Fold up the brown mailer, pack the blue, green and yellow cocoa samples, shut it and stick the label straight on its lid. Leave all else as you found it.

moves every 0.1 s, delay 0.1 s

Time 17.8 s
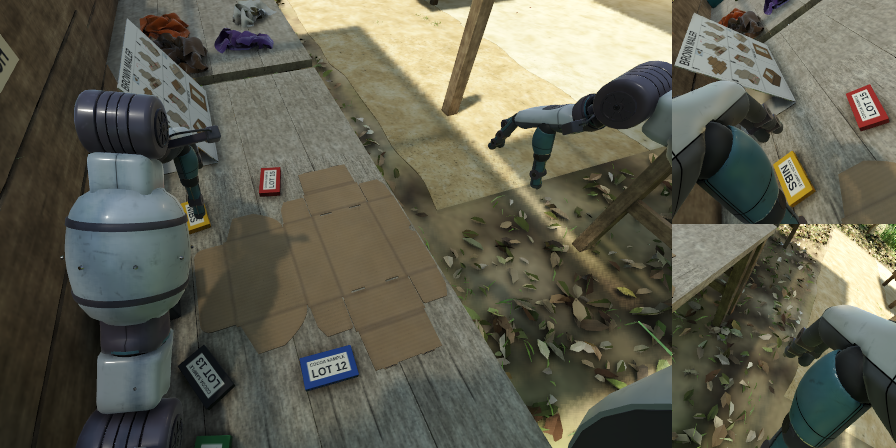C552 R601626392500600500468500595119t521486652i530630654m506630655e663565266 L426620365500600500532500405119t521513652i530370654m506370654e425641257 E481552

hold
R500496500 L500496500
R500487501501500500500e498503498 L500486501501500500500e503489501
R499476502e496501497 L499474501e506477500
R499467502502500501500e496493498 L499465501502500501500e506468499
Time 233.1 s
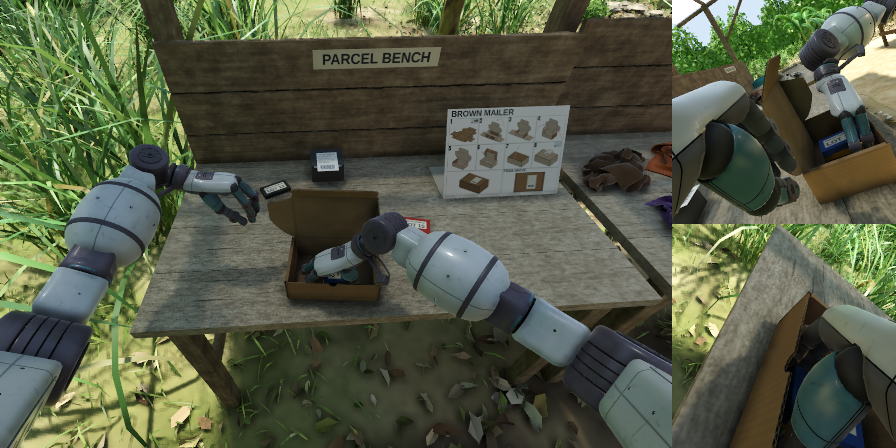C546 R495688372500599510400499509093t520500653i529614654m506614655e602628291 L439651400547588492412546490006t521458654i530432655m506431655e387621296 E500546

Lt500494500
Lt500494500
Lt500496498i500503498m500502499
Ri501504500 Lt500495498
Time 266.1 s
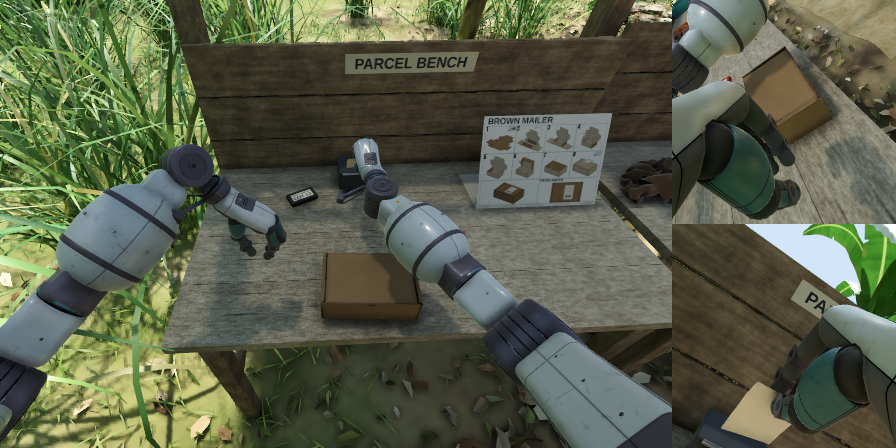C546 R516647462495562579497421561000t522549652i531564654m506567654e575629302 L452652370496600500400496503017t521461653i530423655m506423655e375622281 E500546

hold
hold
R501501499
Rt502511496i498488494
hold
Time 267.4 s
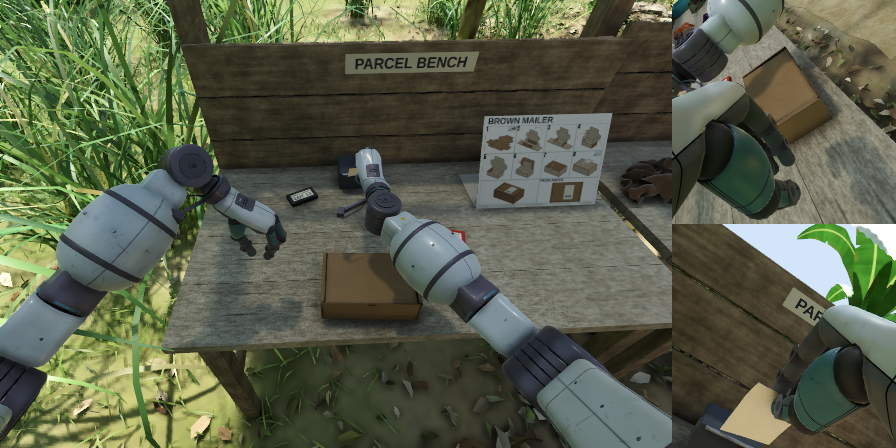C546 R517647443497559581498419559000t521549652i529563654m506567654e587638287 L452652370496600500400496503017t521461653i530423655m506423655e375622282 E500546

R503498443503502500500e522517459
R503498443503502500500e521516458
R504498443503502500500e519514458
R504499443503502500500e518513458
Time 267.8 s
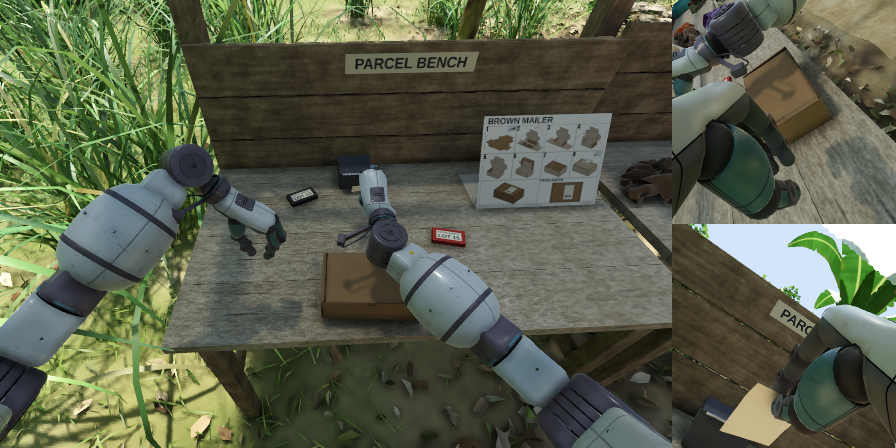C546 R519646420499556583500417556000t521549652i529563654m506567654e595644270 L452652370496600500400496503017t521461653i530423655m506423655e375622281 E500546

R503498444503502500500e516511458
R503500443503502500500e516509458
R503499443503502500500e515508458
R504499444503502500500e514506458
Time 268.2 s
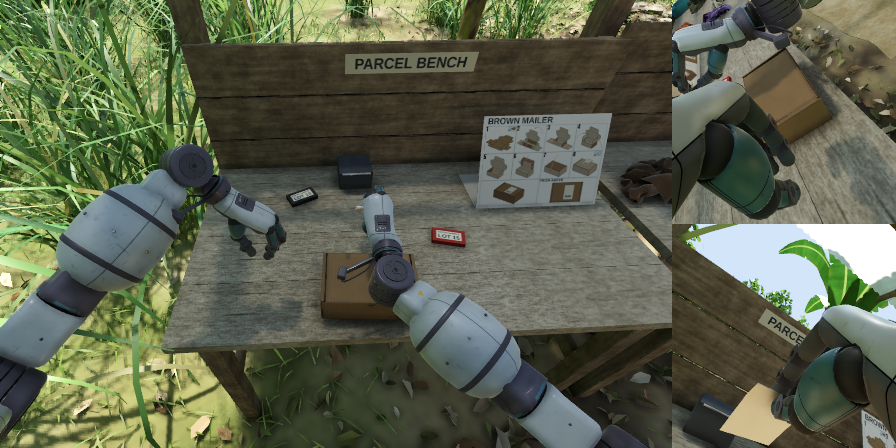C546 R520645401501553585501415553000t521549652i529563654m506567654e600647258 L452652370496600500400496503017t521461653i530423655m506423655e375622281 E500546

R503503448502502500500e512504460
R503504452502501499500e512502464
R503508457e511501467
R502512461e510500469
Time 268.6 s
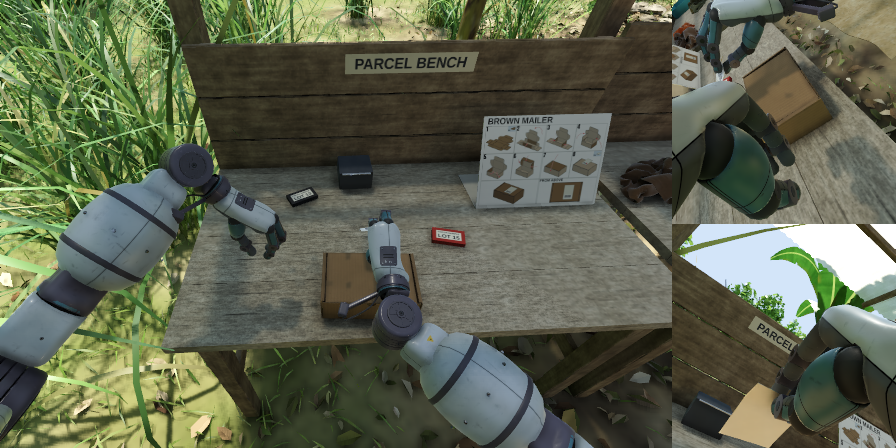C546 R522645380503550586502414550000t521549652i529563654m506567654e606648242 L452652370496600501400496503017t521461653i530423655m506423655e375622282 E500546

R502509467501501500500e508499474
R502508472e507498478
R501508482
R501503493500500500500
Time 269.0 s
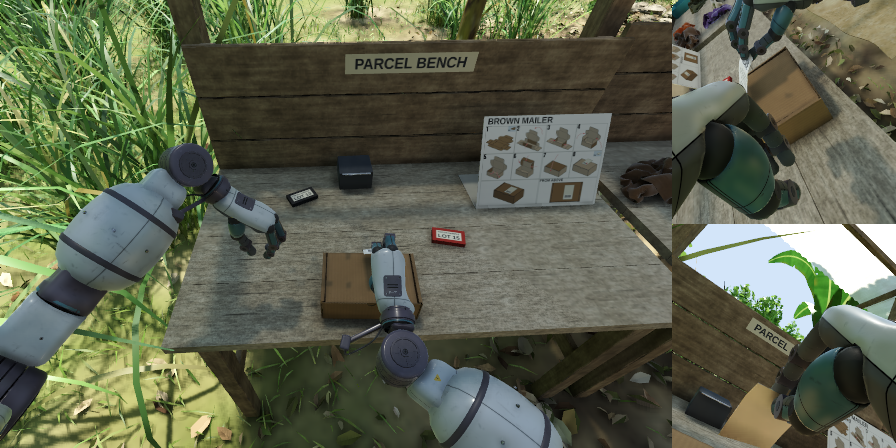C546 R523650364504550587502413550000t521549652i529563654m506567654e610648230 L452652370496600500400496503017t521461653i530423655m506423655e375623282 E500546

R500500500
hold
hold
hold
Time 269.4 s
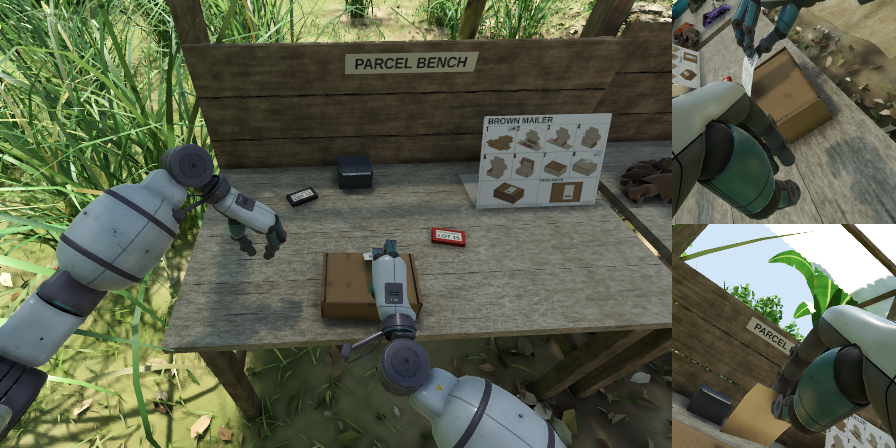C546 R523650364503550587502413550000t521549652i529563654m506567654e610648229 L452652370496600500400496503017t521461653i530423655m506423655e375622281 E500546

R500505499 L513501501
R500511498 L528502502
R500514496 L543504503
R501514496 L550504504
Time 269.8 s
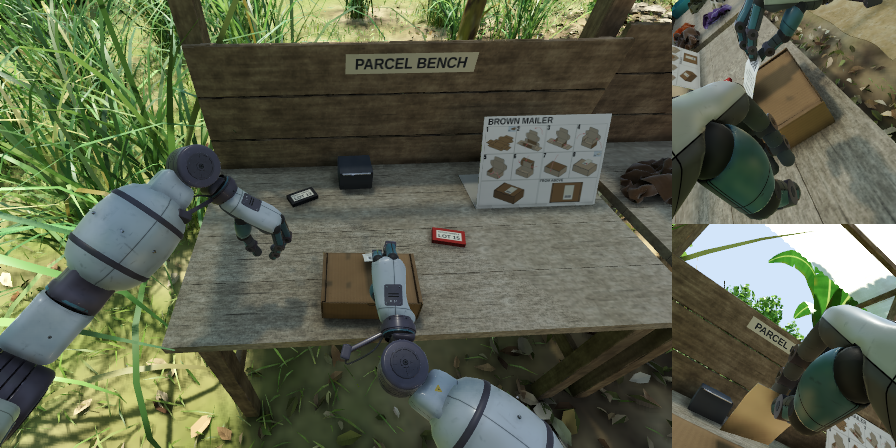C546 R523652363504550587502413550000t521549652i529563654m506567654e610648228 L459653371496600500400496503017t521461653i530423655m506423655e380624285 E500546

R500513495 L554505504
R500512494 L555505504
R500511494 L555505504
R500512494 L555505504
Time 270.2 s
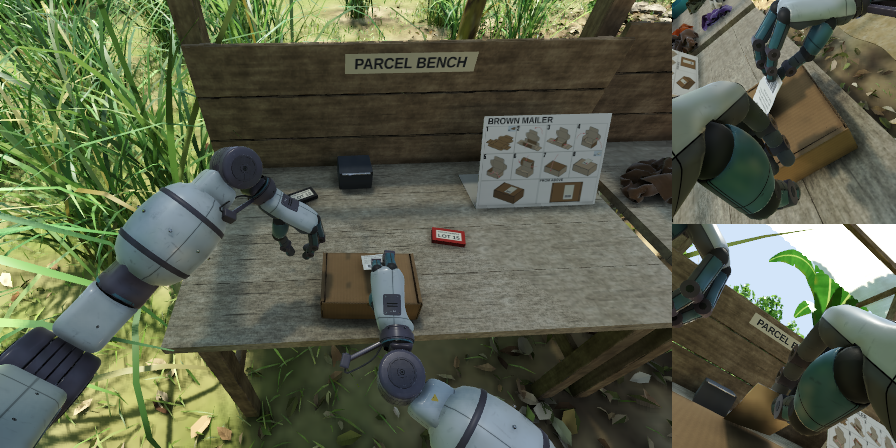C546 R522657361503550587502413550000t521549652i529563654m506567654e609649226 L481655372495600500400495503017t521461653i530423655m506423655e394628292 E500546

R500513495 L555505505
R500513495 L555505504
R500513496e501500499 L555505504
R500512497 L555505504
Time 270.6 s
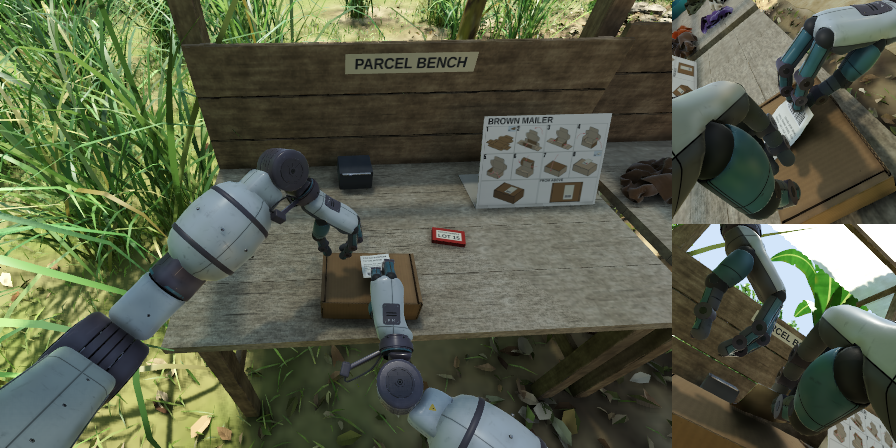C546 R522663359504550587502413550000t521549652i529563654m506567654e609649224 L503657374495600500400495503017t521461653i530423655m506423655e409629299 E500546

R500508499 L552508504
L546509502
L530514499500500499500
L515520496
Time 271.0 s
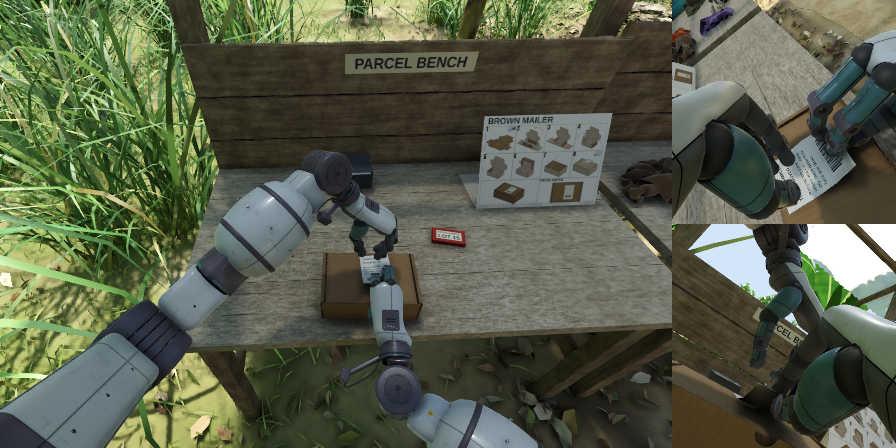C546 R522665358504550587502413550000t521549652i529563654m506567654e608649224 L523660375495600500400495503017t521461653i530423655m506423655e423630303 E500546

L503522495
L500518496
L499510498
hold
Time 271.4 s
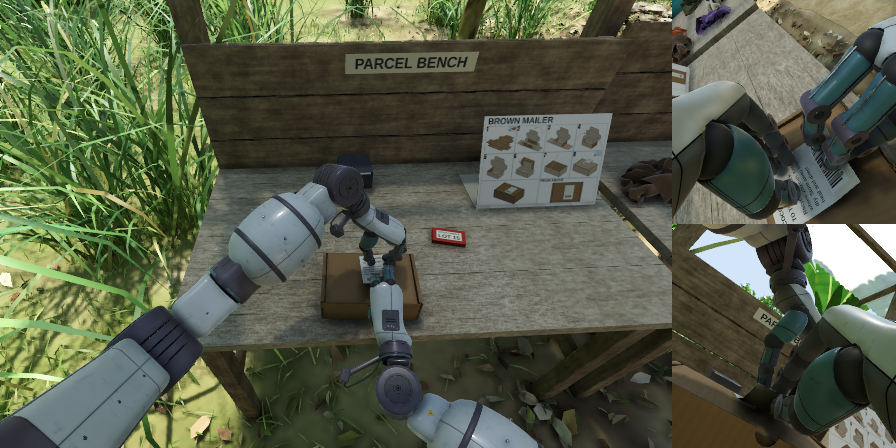C546 R522665358504550587502413550000t521549652i529563654m506567654e609649224 L525667373496600500400496503017t522461653i530423655m506423655e423632301 E500546

hold
L500501499
hold
hold
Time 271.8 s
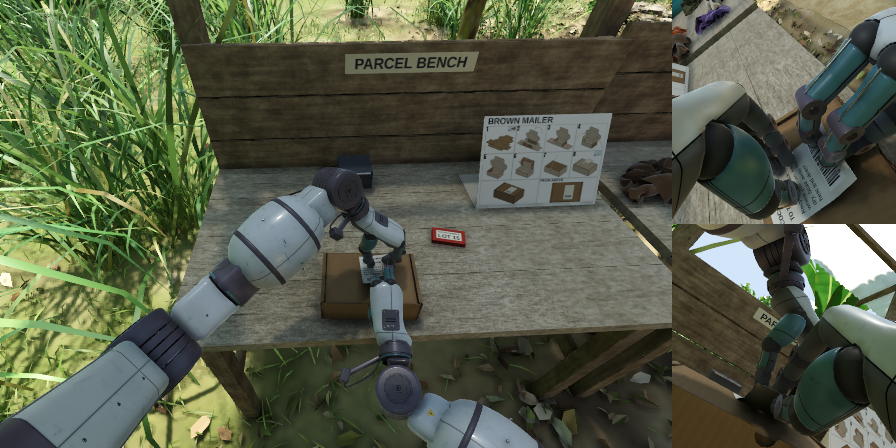C546 R522665358503550587502413550000t521549652i529563654m506567654e609649224 L525668373496600500400496503017t522461653i530423655m506423655e423633300 E500546

R500500500
hold
hold
R498499500500502500500 L500499499
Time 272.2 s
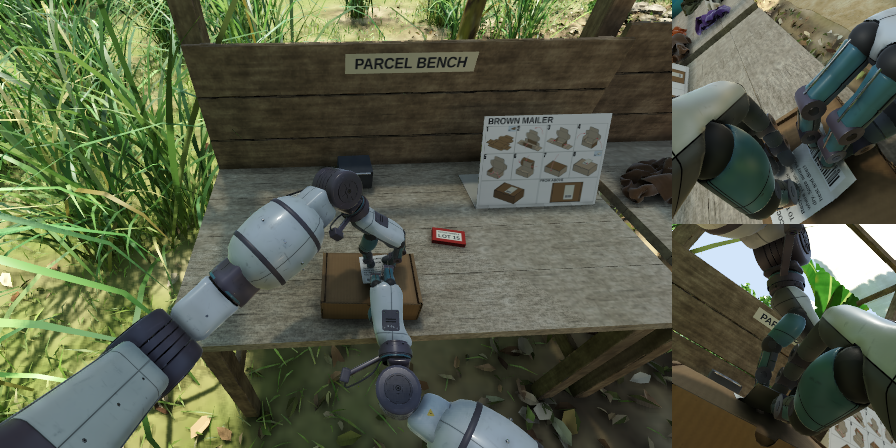C546 R522665358503550587502413550000t521549652i529563654m506567654e609649224 L525668373496600500400496503017t522461653i530423655m506423655e423633300 E500546

R496499500500503500500 L500498499
R495500499500504500500 L500498500
R496500499500504500500
R497500499500503500500
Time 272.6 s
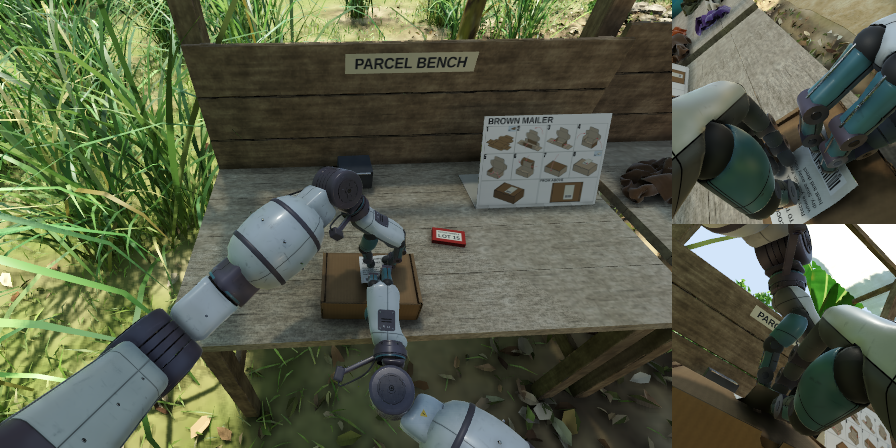C546 R521665358508550586504413550000t521549652i529563654m506567654e605651223 L525667373496600500400496503017t522461653i530423655m506423655e423632300 E500546

hold
hold
hold
L500501500
L500504500
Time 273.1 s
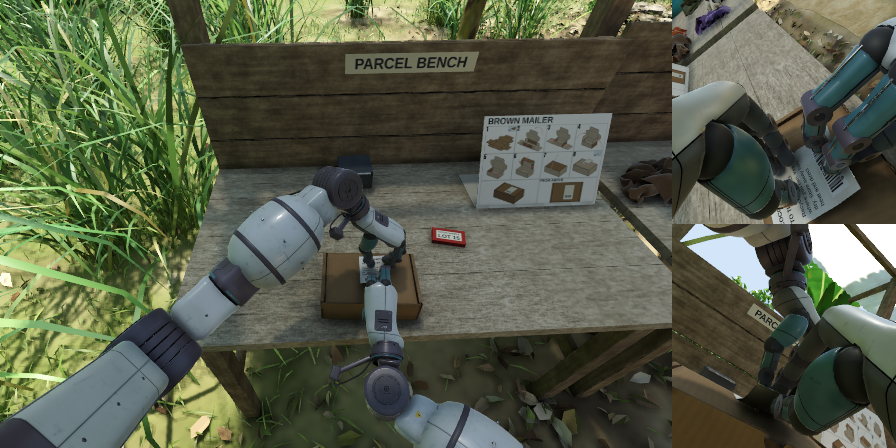C546 R521665358509550586505413550000t521549652i529563654m506567654e603652223 L525667373496600500400496503017t522461653i530423655m506423655e423632300 E500546

L500507500
L500508500
L500509500
L499510500500500501500
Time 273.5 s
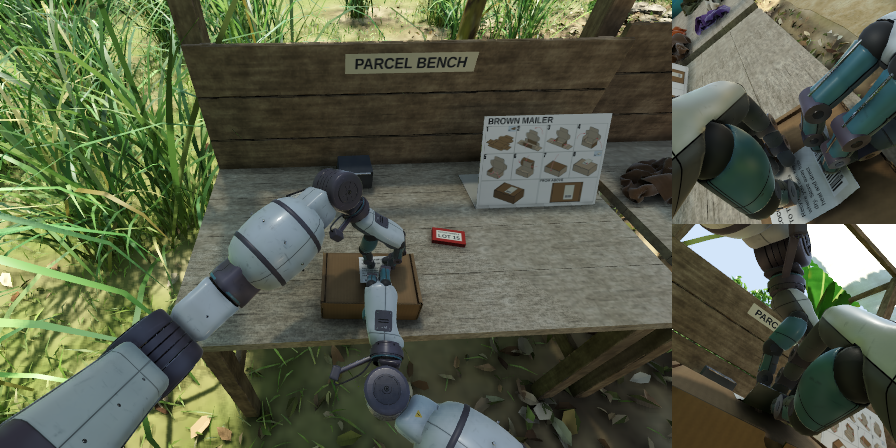C546 R521665358509550586505413550000t521549652i529563654m506567654e603652223 L525669373496600500400496503017t522461653i530425654m506423655e423633300 E500546

L499511500
L498512500i500497501
Rm500499499 L498513500i500496501
L497513500i500494502m500499500
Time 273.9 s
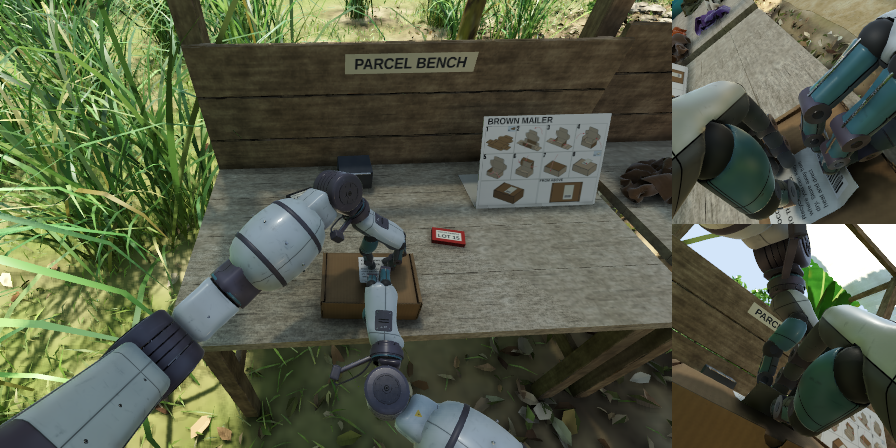C546 R521666358509550586505414550000t522547653i529563653m506566653e603652224 L526670373497600500400497503016t522461653i530426653m506424654e424633300 E500546

L497514500
Li500493502
Lm500499501
Li500492502
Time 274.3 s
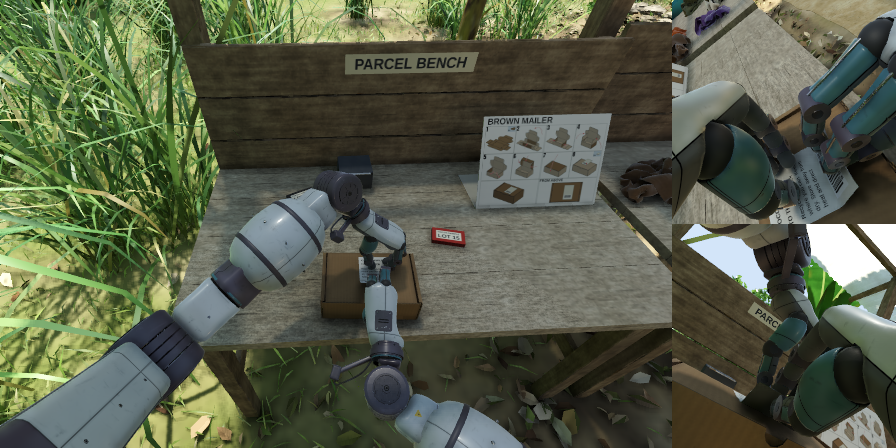C546 R521666358509550586505414550000t522547653i529563653m506566653e603652224 L526670373497600500400497503016t521461653i530426653m506423654e424633301 E500546

Lm500499501
Li500491503
L498514500
Rt502511497i500491497 Li500491503
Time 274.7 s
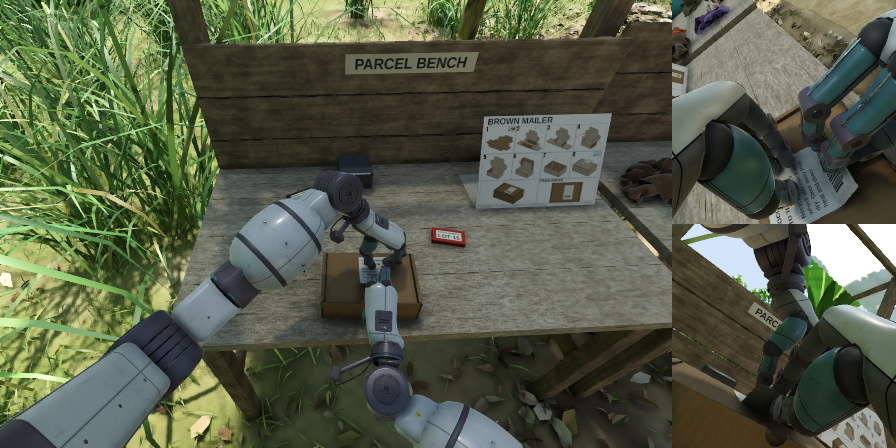C546 R521666358509550586505414550000t522547653i529563653m506566653e603652224 L526670373497600500400497503016t522460653i530426654m506423654e424633300 E500546

R499496501t501504499i500497499m500499500 Lt499501500i500490503m500499502
R499495502t500500499i500501500m500501500 Li500489503
R499495502t500500499
R500494502t500500499i500502500m500502500 Li500488503m500498502
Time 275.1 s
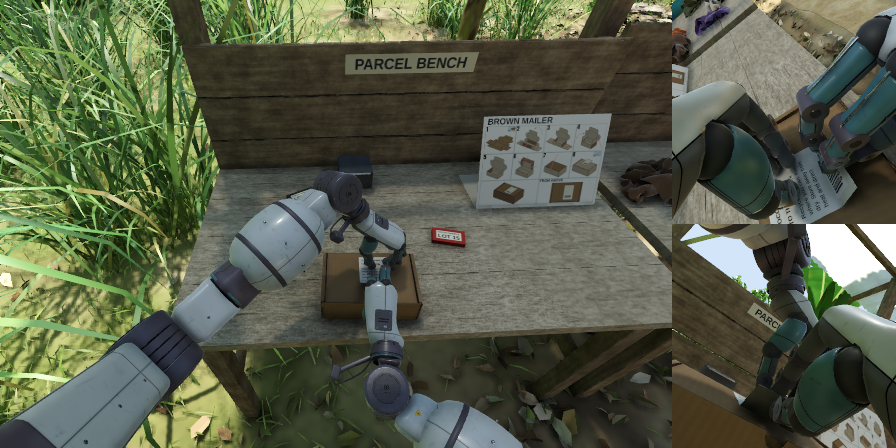C546 R521665359509550586505413550002t521543653i529563653m506567653e603652224 L526670373497600500400497503016t521461653i530426654m506424654e424633300 E500546

R500495501i500502500m500502500 Li500487503
R500495501t501501499i500504500m500504500
R500496498t501498499i500510500m500507500 Li500486503
R500497496t501497499i500511501m500508501
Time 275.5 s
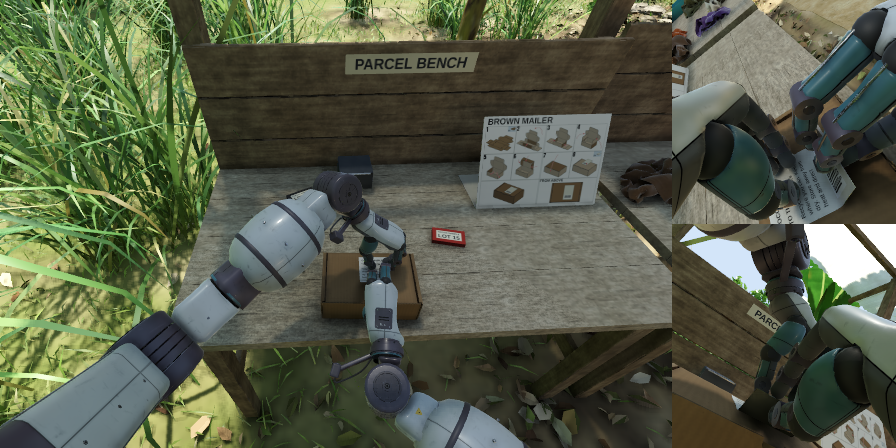C546 R521664359509550586505413550011t521538654i529568653m506571653e604652224 L526670373497600500400497503016t522461653i530426654m506423654e424633300 E500546

R500497492t501499499i500509501 Li500485503
R499497490i500505501 Li500484503m500498502
R499497487m500502501
R498497485t500507498 Lt499501500i500484503m499497502
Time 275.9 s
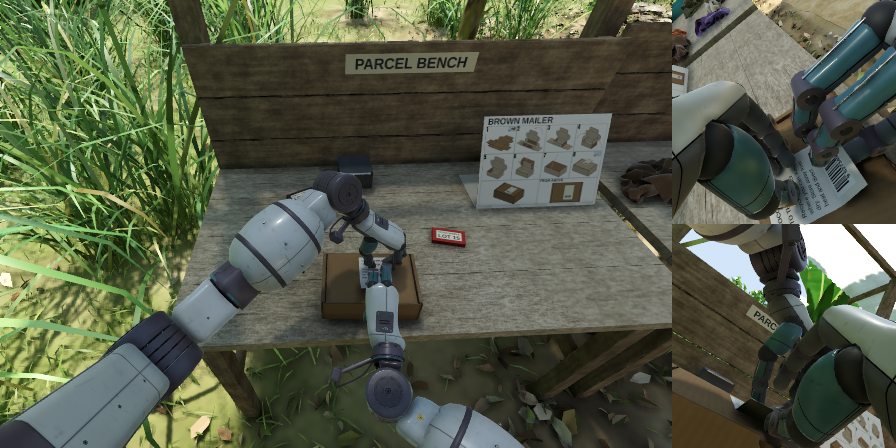C546 R521664356509549586505413549025t521531654i529577654m506577654e604652222 L526670373497600500400497504016t521461653i530424654m506424654e424633300 E500546

R498497482t501508498m500501500
R497496481t501509498e506497489 Li500486503
R498496478t502510498e508495487 Lm500495503
R501495476498498500500t503510497 Li499488503
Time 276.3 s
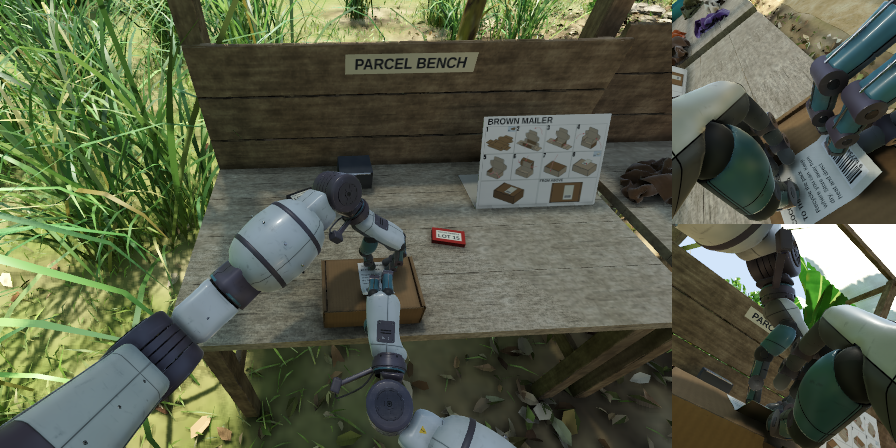C546 R521664350509549587505413549023t520534653i529577654m506578654e606651219 L526669373498600499400498504019t521461653i531421655m505424654e424633300 E500546

R515493477495493499500t502507498 Li499489503
R531494485491488499500t500499501 Lt501500500i499491502
R544493492489484499500e566451489 Li499494501
R547492495488482498500e564445484 Li499495501m500496501
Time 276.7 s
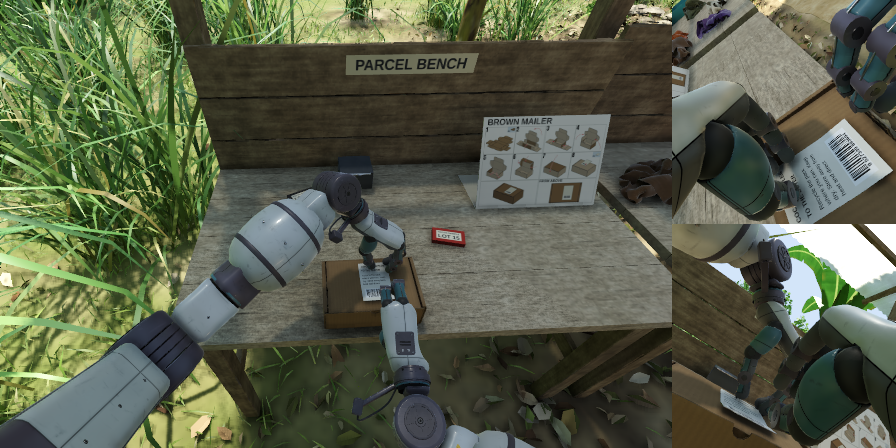C546 R528661343500556583498417556017t522540652i529577654m506578654e618643215 L526669374498600500400498503020t521461653i530418656m506423655e424633301 E500546

R547491495487482498500e560441484 Li499495501
R546489495487482498500e557435489 Li499495501
R546490495488482498500e553431494 Li499496501
R545490497489482498500e549427501
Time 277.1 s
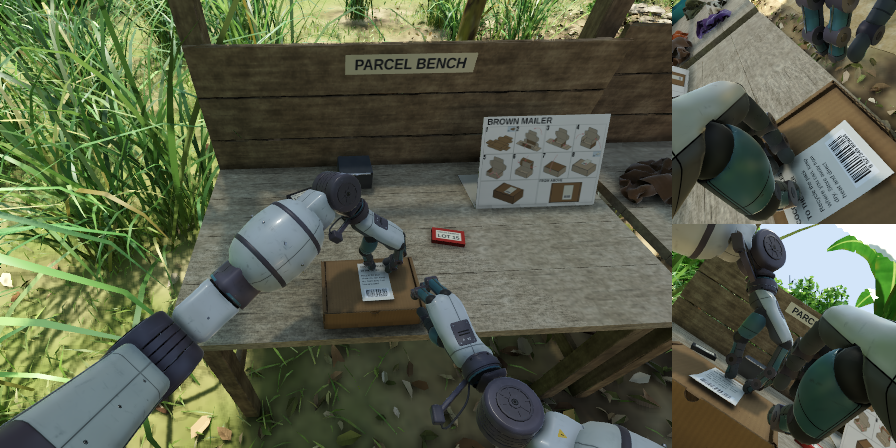C546 R548657339480571568477429567018t522539653i529577654m506578654e648613209 L526670374498600500400498503020t521461653i530419656m506423654e424633301 E500546

R539493497490484498500e540432507 Li499498501
R531494499492488498500e528445509
R517498500495494499500 Li499498501
R507500502497498500500 Li499498501
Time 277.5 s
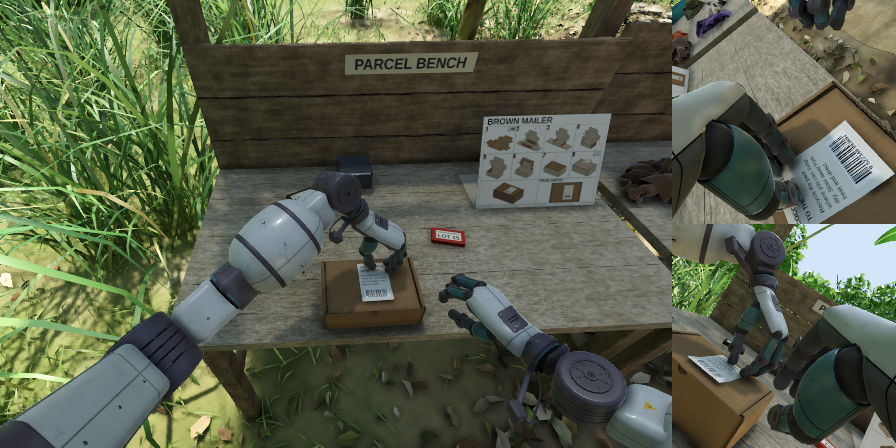C546 R559655336472578556464437569018t522539653i529577654m506578654e659593211 L526669373498600499400498503019t521461653i530420655m506423654e424634300 E500546

R501502502499500500500 Li499499500
hold
Li499500500
L499500502500500502500i499501500
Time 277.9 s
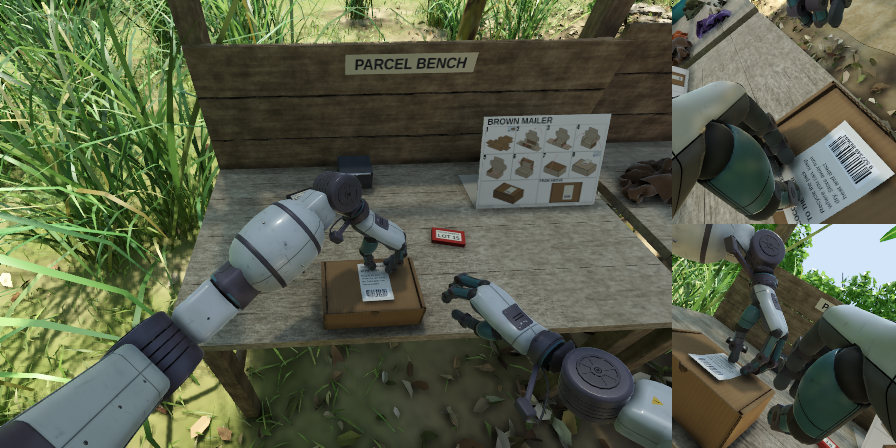C546 R560655336471579555463438570018t522539653i529577654m506578654e660590211 L526669373498600500400498503019t521461653i530420655m506423654e424634300 E500546

L498497502500500503500t500498500i500503500m500499501
L496495502501497502500t500499500
L492492498501493502500m500503499
L492492489500492501500t500501500m500502499
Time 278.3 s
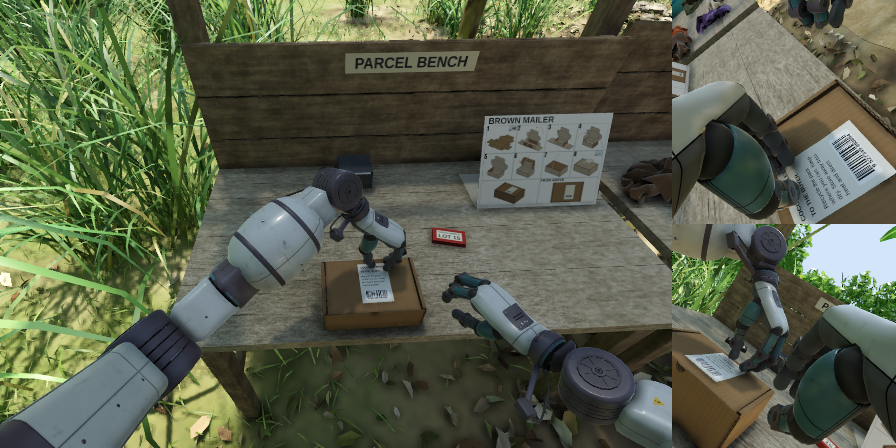C546 R560654335471579555463438570018t522539653i529577654m506578654e660590210 L524667372496600500400496499017t522460653i530423655m506422655e422633299 E500546

L496493482
L500497478
L502502476
L502507480
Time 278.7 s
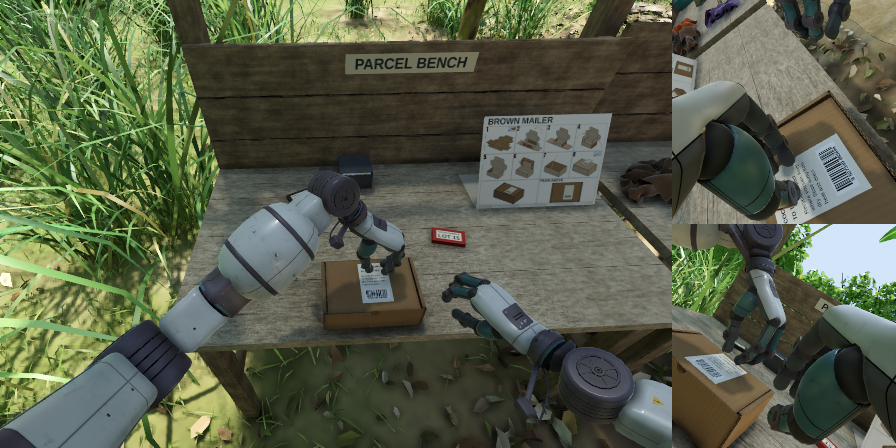C546 R560654336471579555463438570018t522539653i529577654m506578654e660590210 L523665365495600500400495495018t522461653i530423655m506423655e418636295 E500546

L501511488
L500514495
L500515499
L500513500
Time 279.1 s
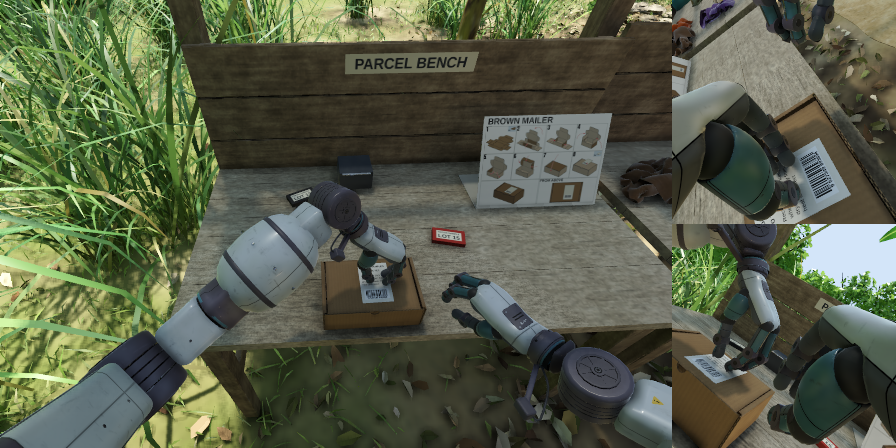C546 R560654336471579555463438570018t522539653i529577654m506578654e660590210 L524669362495600500400495495018t522461653i530423655m506423655e418638293 E500546

L500511500
L499511499i500499500
Li500498500
L498507500i500497500
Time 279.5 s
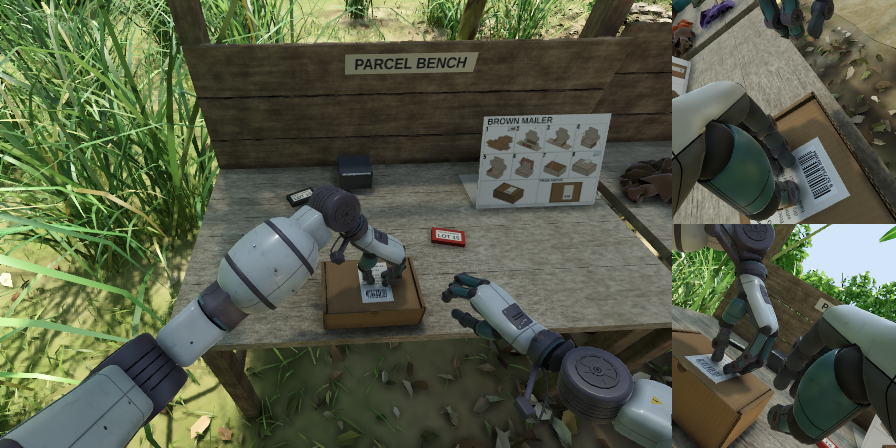C546 R560655336471579555463438570018t522539653i529577654m506578654e660590211 L524670362497600500400497495016t522461653i530425654m506424654e418638293 E500546

L498500500i500496501m500498501
L498494499
L499489498
L500488494i500501500
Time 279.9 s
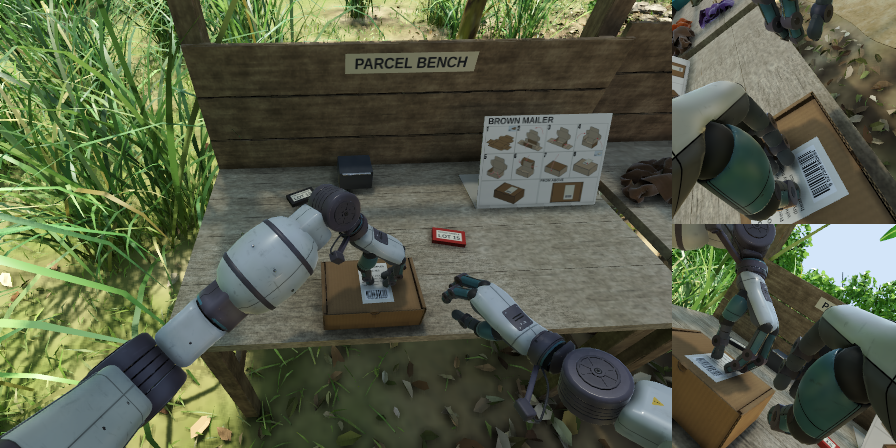C546 R560655335471579555463438570018t522539653i529577654m506578654e660590210 L523668361496600500400496495019t522461653i530422655m506423655e417637292 E500546

L501491486
L501496479m500501500
L502500476
L501506480
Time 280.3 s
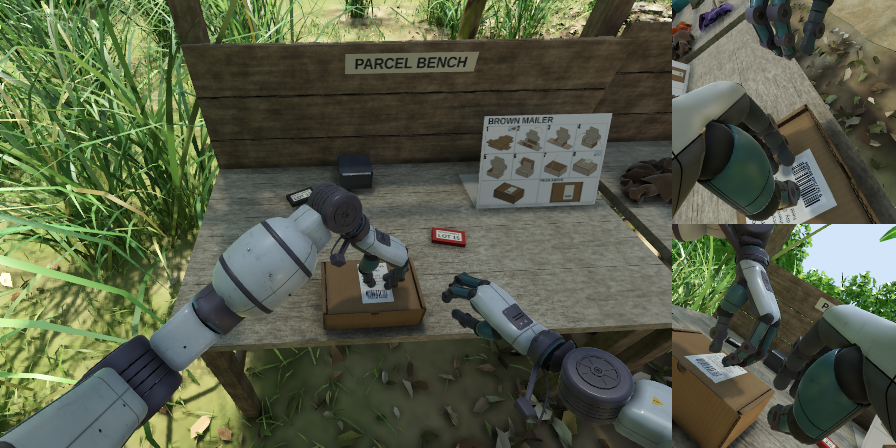C546 R560655336471579555463438570018t522539653i529577654m506578654e660590210 L524665356495600500400495495018t522461653i530423655m506423655e416638291 E500546

L500511488
L500512496
L500513500
L500513500
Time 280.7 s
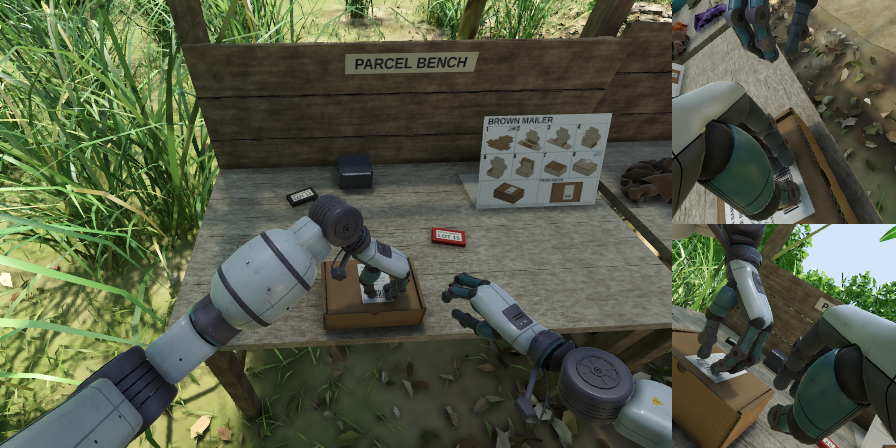C546 R560655336471579555463438570018t522539653i529577654m506578654e660590210 L524669351495600500400495495018t522461653i530423655m506423655e414640288 E500546

L500511500
L499509500m500499500
L499509500
Li500498501m500497501
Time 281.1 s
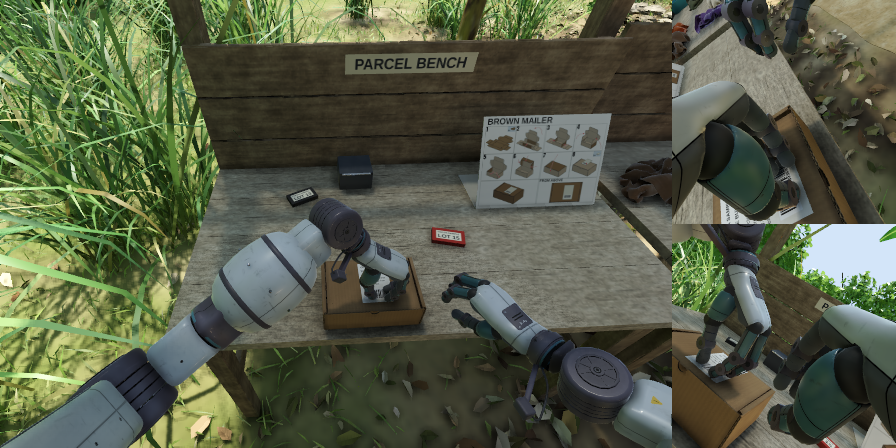C546 R560655336471579555463438570018t522539653i529577654m506578654e660590211 L525670352497600500400497495016t522461653i530425654m506425654e415641288 E500546

Li500497501
Lm500497501
Lt500499500i501496501m500496501
Lm500496502
R502499502500499500500t500498500i500502500m500502500 L498508500t500502501i501493502m500493502
R509496504498496499500t500494500i500506500m500505500 L499502501t500507501i501488502m500489502
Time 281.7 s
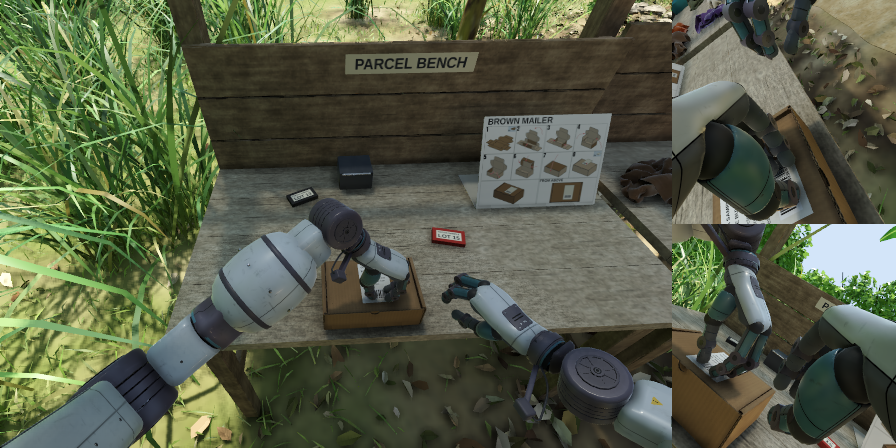C546 R560655336471579555463438570019t522538653i529577654m506578654e660590211 L525670352497600500400497495016t522461653i530425654m506424654e415641287 E500546

R517493507496492497500t500491500i500509500m500509500 L500494503t499512501i501483502m500484502
R522489509495490496500t500489500i500511500m500511500 L501485503t500514500i500479501m500481501
R522490508495489496500t500489500i500511500m500511500 L499477502500499500500t500512499i500485499m500485499
R522491507494490496500t500488500i500511500m500511500 L486474497501496498500t500510499i499493499m500492499
